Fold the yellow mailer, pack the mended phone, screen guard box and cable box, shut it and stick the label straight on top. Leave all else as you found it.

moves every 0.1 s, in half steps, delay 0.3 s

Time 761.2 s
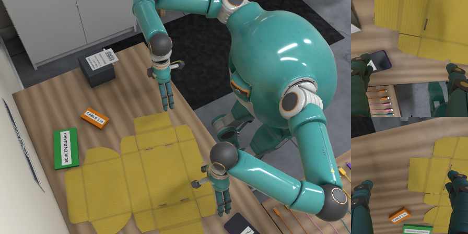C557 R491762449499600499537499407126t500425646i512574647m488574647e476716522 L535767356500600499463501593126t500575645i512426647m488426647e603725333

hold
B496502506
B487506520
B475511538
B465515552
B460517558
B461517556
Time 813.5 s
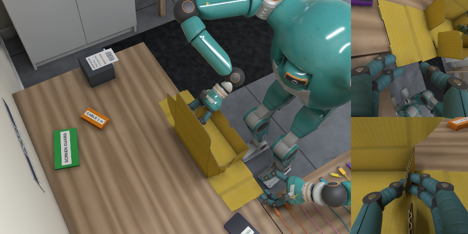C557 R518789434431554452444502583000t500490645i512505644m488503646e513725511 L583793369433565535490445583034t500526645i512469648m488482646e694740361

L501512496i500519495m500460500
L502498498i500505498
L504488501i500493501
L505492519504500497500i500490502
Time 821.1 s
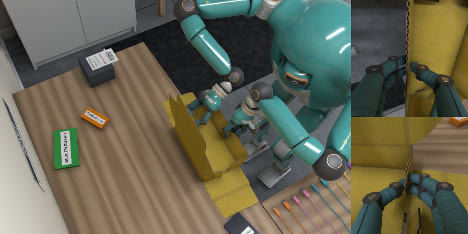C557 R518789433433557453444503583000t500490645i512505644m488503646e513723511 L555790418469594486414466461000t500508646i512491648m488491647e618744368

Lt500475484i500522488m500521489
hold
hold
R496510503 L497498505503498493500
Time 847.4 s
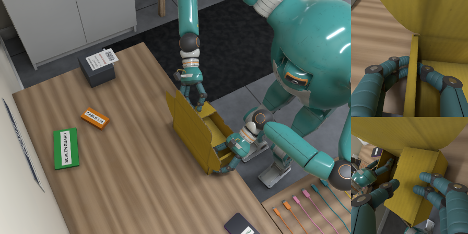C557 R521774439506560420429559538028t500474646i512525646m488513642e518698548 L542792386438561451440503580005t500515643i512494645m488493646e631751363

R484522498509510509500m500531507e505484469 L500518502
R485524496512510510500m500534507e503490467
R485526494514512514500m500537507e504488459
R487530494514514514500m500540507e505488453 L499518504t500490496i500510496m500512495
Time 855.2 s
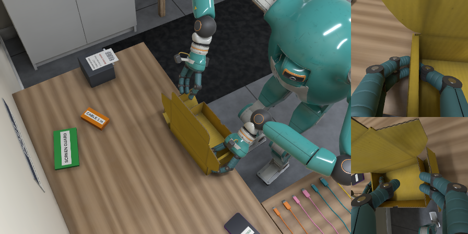C557 R516757443479580444459545579033t500475645i512525647m488525647e526676542 L541793386439563452439502580004t500516644i512495645m488494646e633750367

L500522486500504500500 B496486508
L500524486 B496487508
L500522486498502500500 B496487508
L500522488498502498500 B496488507
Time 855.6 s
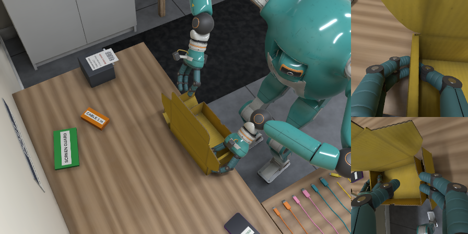C557 R515757447480580443456545578033t500475645i512525647m488525647e523676546 L541793386439563452439503579004t500516644i512495645m488494646e637749372

L502524490498502498500 B497490506
L503522491 B498492505
L503524493500500500500 B498494504
L501524496 B498496502
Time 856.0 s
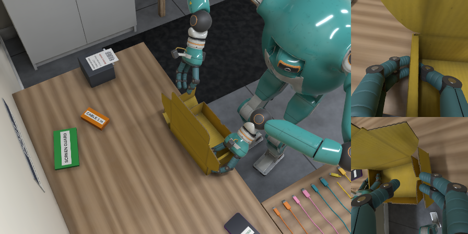C557 R514757449482580443455545577033t500475645i512525647m488525647e520676548 L541793386440563452439503579004t500516644i512495645m488494646e640748377

hold
hold
hold
hold
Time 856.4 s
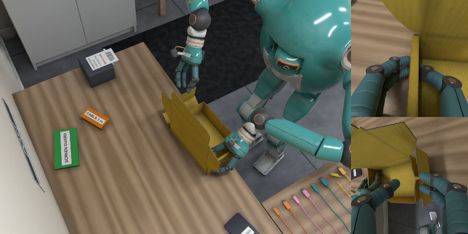C557 R514757450482580443454545577033t500475645i512525647m488525647e518676550 L541793386439563452439502579004t500516644i512495645m488494646e641747380

hold
L498502498500500500500
R499500496
R501498492496498499500
R504498487492498499500
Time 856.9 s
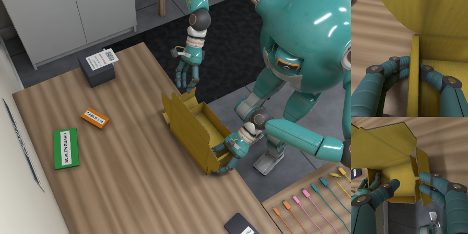C557 R514757450482580443454545577033t500475645i512525647m488525647e518676550 L541793386439563452439502579004t500516644i512495645m488494646e641747380

R507498481490498498500e488516500
R510496474485496496500e484522500
R512494470483494495500e484522502
R515490467479494493500e482528503
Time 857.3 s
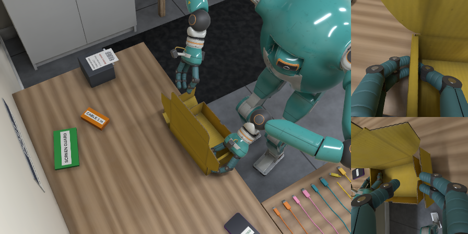C557 R514756449483578440454547575033t500475645i512525647m488525647e518677550 L541793386439563452439502580004t500516644i512494646m488494646e641747380

R517486465476492491500e481532505
R521480464474490492500e479536507
R523476466472490490500e477540510
R526474470470490488500e477544512
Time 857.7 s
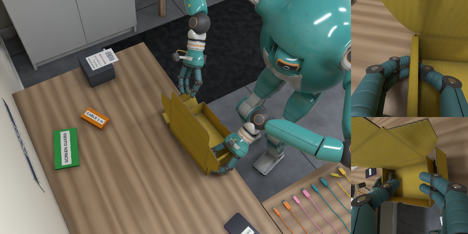C557 R517754442488571430453558566033t500474645i512525647m488525647e514682550 L541793386439563452439502580004t500516644i512494646m488494646e641747380

R526470474470488486500e480544513
R528468482470486486500e481546519
R524464488470484486500e483546523
R524466496472482488500e485548523
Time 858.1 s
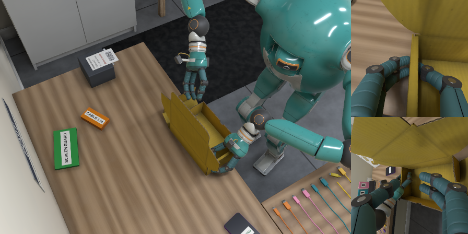C557 R522749434498555417453573549033t500474645i512525647m488525647e510690552 L541793386439563452439502580004t500516644i512494646m488494646e641747380

R523468505474482490500e486548528
R523470515476480491500e489548534
R517476522481480493500
R514486528485482496500
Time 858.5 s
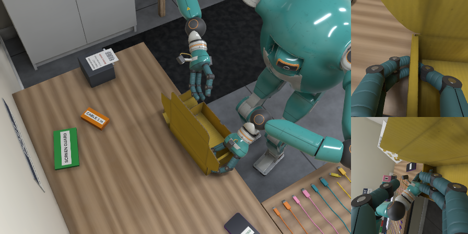C557 R528741431513535407456586526033t500474645i512525647m488525647e506700556 L541793386439563452439502580004t500516644i512494646m488494646e641747380

R511494533490482500500e499538535
R508504537496482503500e502536536
R502516542501486506500e504534540
R498524543505488509500e506528540
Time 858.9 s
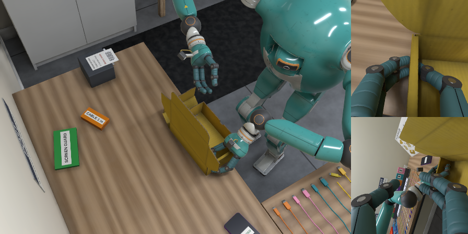C557 R533735436528520406458591507033t500474645i512525647m488525647e505709563 L541793386439563452439502580004t500516644i512494646m488494646e641747380

R492530542510490513500e507524535
R486538543514494514500e510518537
R478542542517498516500e511512535
R474544540519500515500e512504528
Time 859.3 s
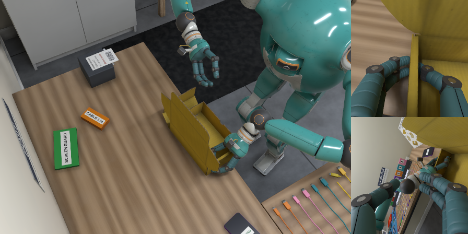C557 R534738445537522410454589503033t500474645i512525647m488525647e506716572 L541793386439563452439502580004t500516644i512494646m488494646e641747380

R470544539521504517500e512502526
R465542538521506517500e512502524
R463538536519508517500e512500524
R463536534519510517500e511500521
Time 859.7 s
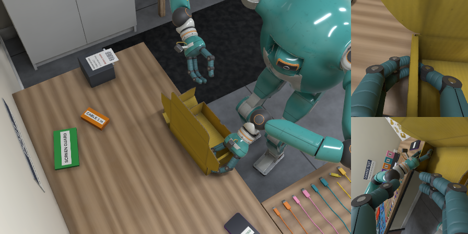C557 R530747455536537414444582512033t500474645i512525647m488525647e508718579 L541793386439563452439502580004t500516644i512494646m488494646e641747379

R464530532517510516500e511496519
R466526528516510514500e508498515
R467520523514510512500e506500511
R473518520512508510500e505500509
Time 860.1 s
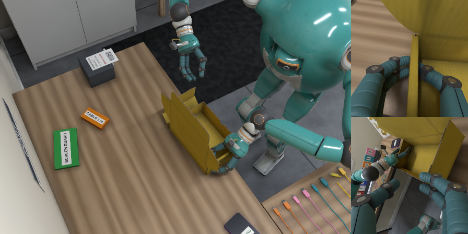C557 R522756463525554419435571528033t500474645i512525647m488525647e511718584 L541793386439563452439502580004t500516644i512494646m488494646e641747380

R478512516507506509500e505498507
R485510510505504505500
R491504507505504503500
R496502503502502502500
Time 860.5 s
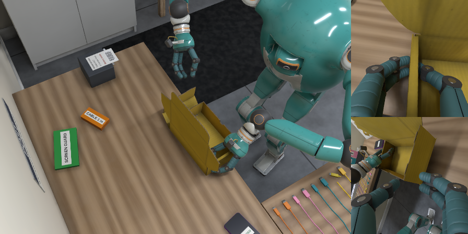C557 R515761469513564424432561539033t500474645i512525647m488525647e513718587 L541793386439563452439502580004t500516644i512494646m488494646e641747380

hold
hold
hold
hold
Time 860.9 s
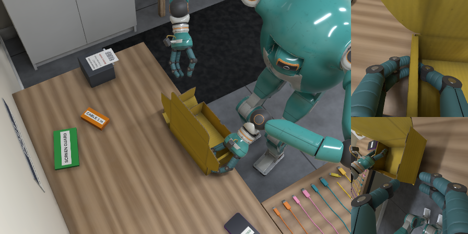C557 R512762471509566426431558543033t500474645i512525647m488525647e513718588 L541793386439563452439502580004t500516644i512494646m488494646e641747380

hold
R500500502
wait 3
R491518491 L500508500
R479536485 L500512500
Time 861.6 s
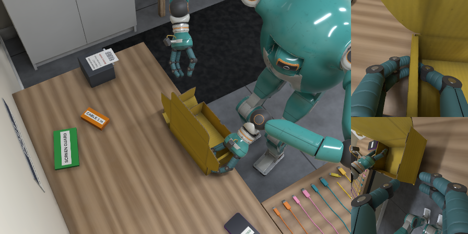C557 R512762471510566426431558543033t500474645i512525647m488525647e513717588 L541793386439563452439502580004t500516644i512494646m488494646e641747380

R473548480 L500516500
R470554478 L502518500
R472556476
R474552474
R487538466 L500518500
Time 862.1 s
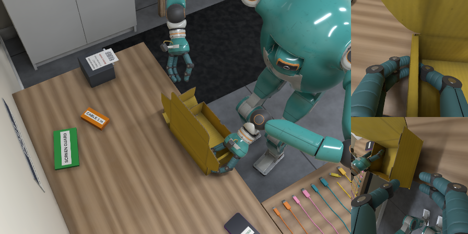C557 R509768468510566426431558543033t500474645i512525647m488525647e511723585 L541793386439563452439502579004t500516644i512494645m488494646e641747380

R503520457
R513506453502502500500
R515500453
R517496453504502501500
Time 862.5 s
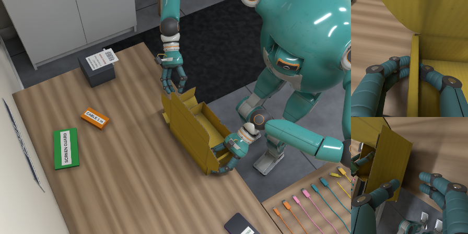C557 R504779462510566426431558543033t500474645i512525647m488525647e507733579 L541793386439563452439502579004t500516644i512494645m488494646e641747380

R519494453507504503500
R519492453505504503500
R517494453505504505500
R513498453506506513500t500499501
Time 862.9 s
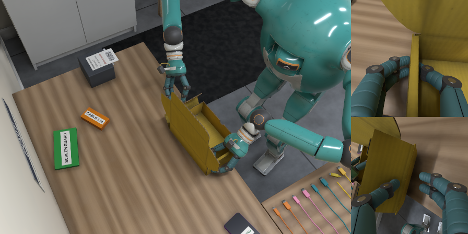C557 R507779452509567427431558544033t500475645i512525647m488525647e504738569 L541793386439563452439502579004t500516644i512494645m488494646e641747380

R511502456507510519500
R508510462510514525500
R507516469515518532500t500499500
R504518475517522534500e500502423
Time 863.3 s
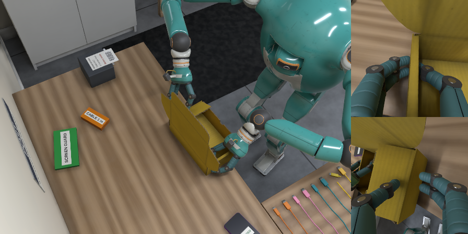C557 R511778442503571429430552549033t500474645i512525647m488525647e502741557 L541793386439563452439502579004t500516644i512494645m488494646e641747380

R502518484515522532500
R500512490509514521500
hold
hold
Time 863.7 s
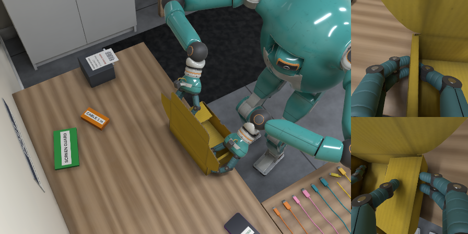C557 R512781436478575438429531563035t500473646i512525647m488525647e501743542 L541793386439563452439502579004t500516644i512494645m488494646e641747380

Rt500501500i500498500
R497506496502502502500
R497514490504508512500
R494522485505514521500i500497500m500498500
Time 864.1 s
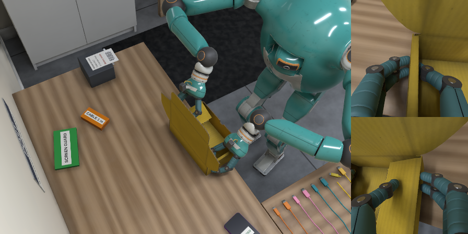C557 R512782435467575443430522569036t500473646i512526647m488526647e502743536 L541793386439563452439502579004t500516644i512494645m488494646e641747380

R494528485506516523500t500501500
R492530487507514519500i500497499m500497499
R491534491508512515500t500502500i500496499
R491534493508512511500m500496499
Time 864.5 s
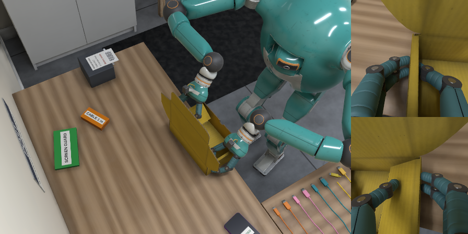C557 R511783433454572448434512574036t500473646i512527647m488527647e503745531 L541793386439563452439502579004t500516644i512494646m488494646e641747380

R491534495507510509500i500496499
R490532498509510507500i500496499
R492524499507506503500
Rm500497500
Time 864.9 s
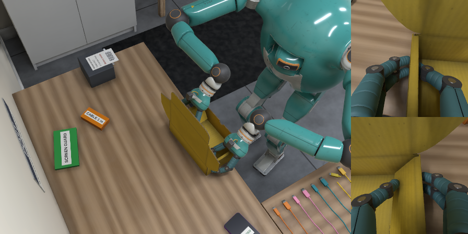C557 R510788432443569455440503580035t500474646i512526647m488526646e505748523 L541793386439563452439502579004t500516644i512494645m488494646e641747380

hold
Rm500498500
Rt500506498i500496499m500495499
Rt500517494i500489497m500488496
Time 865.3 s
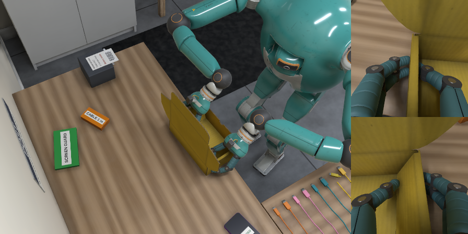C557 R509791432438568460444498583033t500474646i512524646m488524646e507750519 L541793386439563452439502579004t500516644i512494646m488494646e641747380

Rt500526489i500481494m500480493
Rt500526488i500478493m500478492
Rt500521490i500478492m500477491
R502504498t500520491i500478492
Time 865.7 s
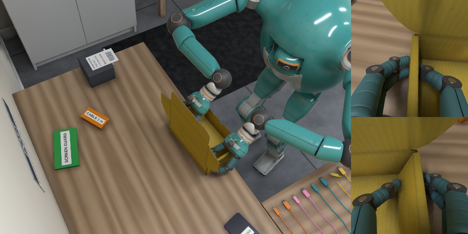C557 R509791432438568460444498583028t500478645i512523646m488522646e507750519 L541793386439563452439502579004t500516644i512494645m488494646e641747380

R504502497
R503500495
R503498495t500517492
R505496493t500514493i500481492m500480492
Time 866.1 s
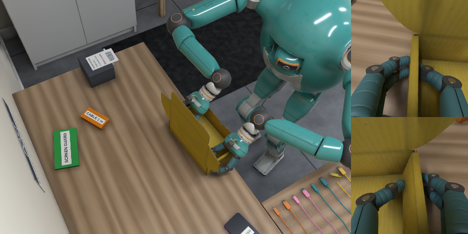C557 R508792433438568461445498583017t500485642i512519645m488519645e507750520 L541793386439563452439502579004t500515644i512494646m488494646e641747380

R507496493t500515493i500479492m500479492
R509496491m500479492 L500518502
R509496491
hold
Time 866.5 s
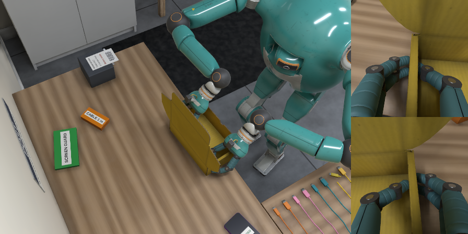C557 R507791433437568461445497584004t500493641i512514644m488514644e506749520 L541793386439563452439502580004t500515644i512494646m488494646e641747380

Ri500480491
Rm500479490
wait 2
R509504493494500511500t500508496i500486494m500485494
R509508495487500520500t500503499i500490496m500489496e506506487
R509512495490500516500t500501500i500492497m500491497e502496490
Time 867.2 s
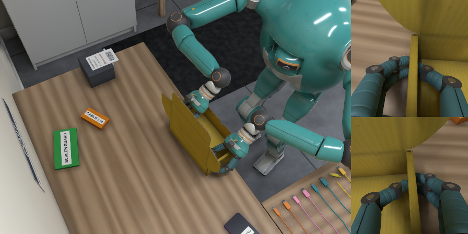C557 R507791433437568462445497584004t500493641i512513644m488513645e506749520 L541793385439563452439502580004t500515644i512494646m488494646e642747380

R507512493t500499501i500493497m500493497e502492490
R507516493t500497501i500492497m500494498
R505520493t500496502
Rt500500499i500496499m500495499
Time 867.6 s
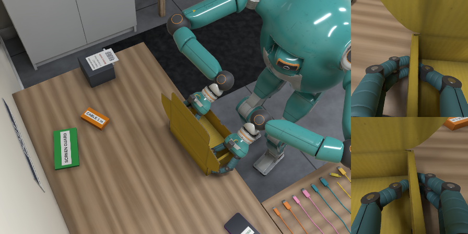C557 R508792433430559460447496585005t500492642i512514645m488514645e507749518 L541793386439563452439502579004t500515644i512494646m488494646e641747380

R505518495t500501499m500495499
Ri500496499m500495499
Rt500499500i500496499m500495499
hold
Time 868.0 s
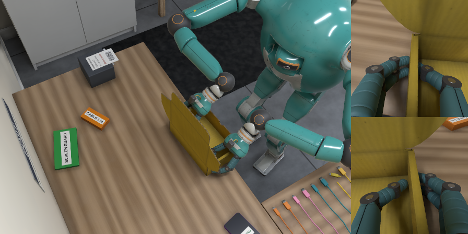C557 R508792433430559460448496585009t500489643i512515646m488515645e507748517 L541793386439563452439502579004t500515644i512494646m488494646e641747380

hold
R498502498500500500500 L498502498
hold
Rt500501500i500494498m500494498
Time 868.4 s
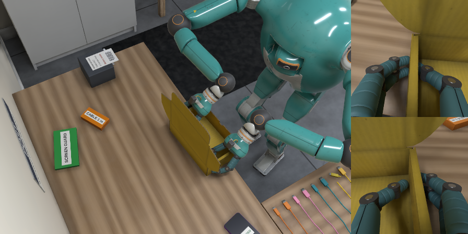C557 R508793433430559460448496585011t500489643i512517646m488517646e507749517 L541793386439563452439502579004t500515644i512494646m488494646e641747380

hold
hold
Rt500501500m500494498
hold
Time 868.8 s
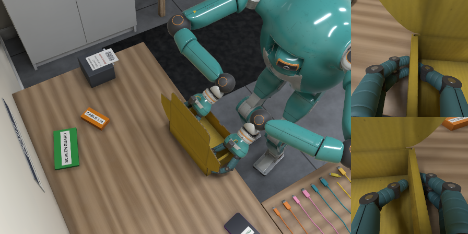C557 R508792433429559461449495586009t500490643i512516646m488516646e507749517 L541793385440563452439502579004t500515644i512494646m488494646e641747380

R502504498
R506510497498494498500
R508516497498492498500
R508516499
R506516499
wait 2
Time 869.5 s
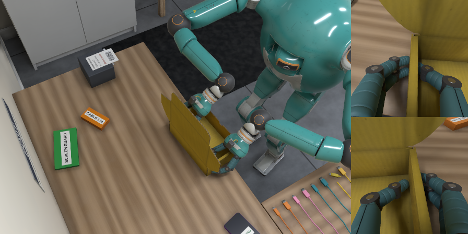C557 R508793433430559459447496585009t500491642i512517646m488517646e507749517 L541793385440563452439502579004t500515644i512494646m488494646e641747380

hold
Rm500493498
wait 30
R497506494 L489502496
R488500488 L480498491
R477498481496496501500 L472498486
R473500480m500493498 L467498483
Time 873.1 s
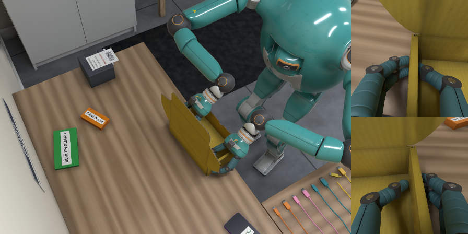C557 R508793433430559460447496585009t500491642i512517646m488517646e507749517 L541793385440563452439502579004t500515644i512494646m488494646e641747380

R473500480 L465498483
R473500480 L467500485
R477500481 L472500486
R482500487 L476498490
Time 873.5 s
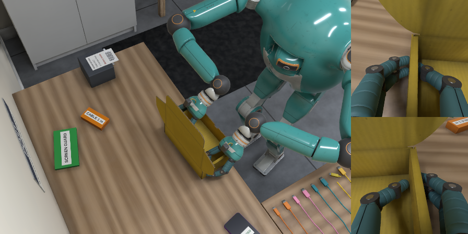C557 R503793429430559460447496585010t500491642i512518646m488517646e507748517 L536793382440564452439502579004t500515644i512494646m488494646e639747380

R491500491
L492500499
hold
hold
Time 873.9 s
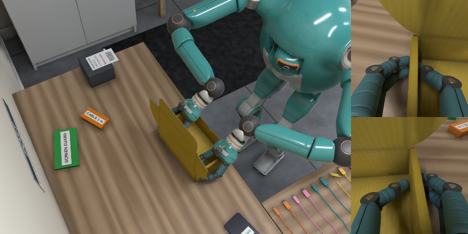C557 R498792426430559459447496585010t500491643i512518646m488517647e507747517 L531792379440564452439502579004t500515644i512494646m488494646e635747381

Ri500493498
hold
Lt500492497i500507497m500508497
Rt500496501i500496499m500496499 L496498503t500497499i500503499m500503499
Rt500490502i500501499m500501499 Lt500501500i500499500m500499500
Rt500486503i500505500m500505500 Lt500502500i500498500m500498500
Ri500505500m500505500 Lt500503500i500497500m500497500
Rm500504500 L498498500500500500500t500504500i500496500m500496500
Lt500510501i500486500m500486500
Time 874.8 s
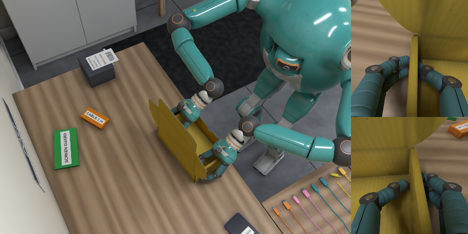C557 R498792426430559459447496585014t500487643i512519647m488518647e507747517 L531792379440564452439502579006t500516644i512493646m488493646e635747382

Rm500501500 Lt500508501
Rm500499500 L500500500t500503500
Ri500499500m500499500 Lt500499500
L500500502
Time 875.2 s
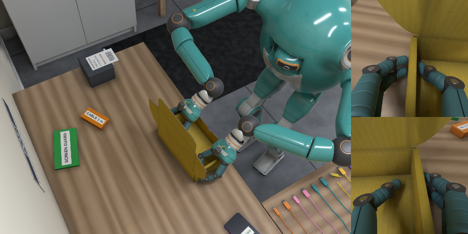C557 R498792426431559458446497584029t500477646i512523647m488523647e507747517 L530792379439564452439502579013t500520644i512489646m488489646e634747382

R498504502
hold
hold
R500502500 L500500500
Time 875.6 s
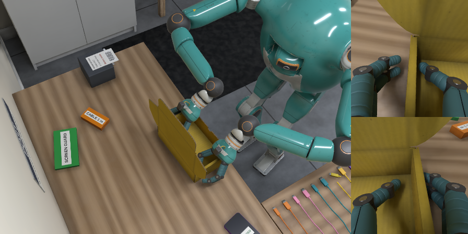C557 R498792426431559458446497584029t500476646i512523647m488523647e507747517 L530792379440563452439502579030t500524645i512477646m488477646e634747382

hold
R500490500 L500488500
R500470502500498498500 L500468502502500498500
R505444505506498489500 L507444505509500491500
R512424510516496473500 L518424509517502481500
R518416524523492462500 L535418517522502472500
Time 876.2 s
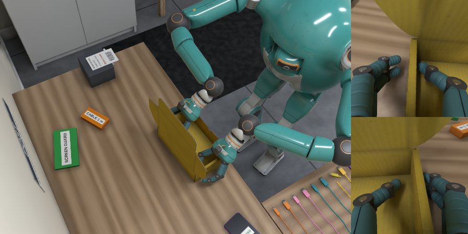C557 R498792426431559458446497584029t500476646i512523647m488523647e507747518 L530791379440563452439502579030t500524645i512477646m488477646e634747381

R523420545524492458500 L554424524526502470500
R529438568523494464500 L571442529524500472500
R530462587520494473500 L587464529520498475500e539456490
R529482595517496479500 L597480528517498479500
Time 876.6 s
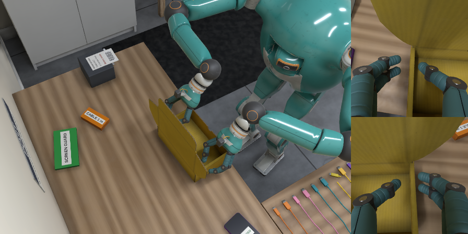C557 R501775430448577463441499581029t500476646i512523647m488523647e504736520 L536774382450578462440501580030t500524645i512477646m488477646e634735380

R527486599515498481500 L600486529515496481500
R528488601515498481500 L600488529515496479500
R527486599515498481500 L597486528515496479500
R527486599517498481500e500472569 L599488527515496479500
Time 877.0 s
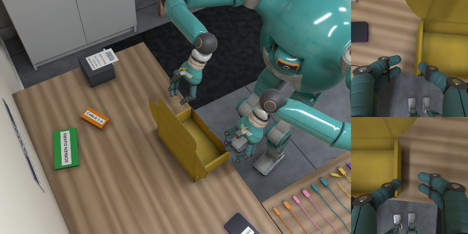C557 R508768449466590473438500579029t500476646i512523647m488523647e501728532 L556767389464590474440499580030t500524645i512477646m488477646e643725378

R527486599517498481500 L600488529515496479500
R527486599517498481500 L600488529515496479500
R527488599515498481500 L597486528515496481500
R527488597515498481500 L597488528515496481500e569472512
